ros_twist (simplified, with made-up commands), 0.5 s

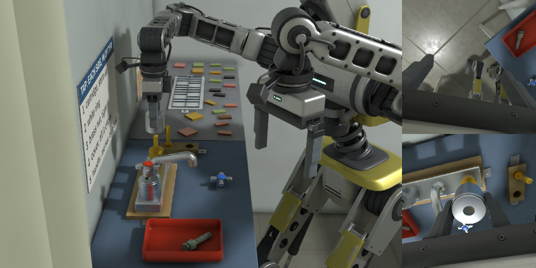R 425 -248 169, 0 0 -100, -58 -82 0, 48. L 477 292 317, 0 0 -100, 0 -100 0, 110. Base. Camera 1023 858 728, -50 -75 -43, -83 56 0

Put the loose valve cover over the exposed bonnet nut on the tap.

right_twist: {linear: {x: 0.001, y: 0.000, z: -0.087}, angular: {x: 0.00, y: 0.00, z: 0.00}}
right_gripper: {position: 0.038}
left_twist: {linear: {x: 0.000, y: 0.000, z: 0.000}, angular: {x: 0.00, y: 0.00, z: 0.00}}
left_gripper: {position: 0.110}
cmd_vel: {linear: {x: 0.000, y: 0.000}, angular: {z: 0.000}}
